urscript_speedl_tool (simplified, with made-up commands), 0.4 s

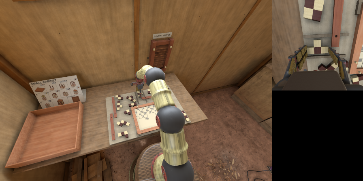R 36 923 713, 0 100 0, 25 0 -97, 83. Base. Camera 965, 0 78 63, 100 0 0

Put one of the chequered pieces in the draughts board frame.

speedl(in_tool([0.000, 0.000, -0.026, 0.00, 0.00, 0.00]), a=5)
rq_move(112)
set_base([0.000, 0.000, 0.000])
